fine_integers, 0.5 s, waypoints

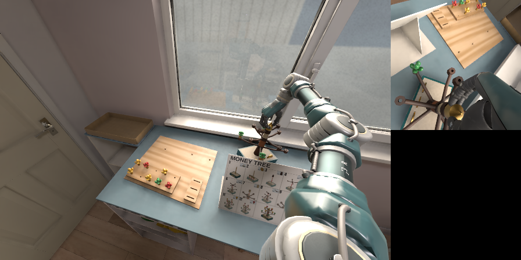R 395 -670 1193, -18 -28 -94, 46 82 -33, 19, tips 11 31 123, 23 61 124, 8 70 125, -10 43 56, -22 42 51. Base. Head -30 40. Camera 122 -46 1620, 66 -38 -64, -50 -87 0
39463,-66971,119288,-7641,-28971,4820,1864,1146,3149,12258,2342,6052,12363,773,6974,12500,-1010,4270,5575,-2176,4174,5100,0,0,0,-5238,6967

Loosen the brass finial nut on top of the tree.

39751,-67112,118952,-7586,-28893,4900,365,1113,5054,11581,2181,5525,12172,559,5781,12091,-1010,4270,5776,-2176,4174,5200,8,-10,11,-5233,6967
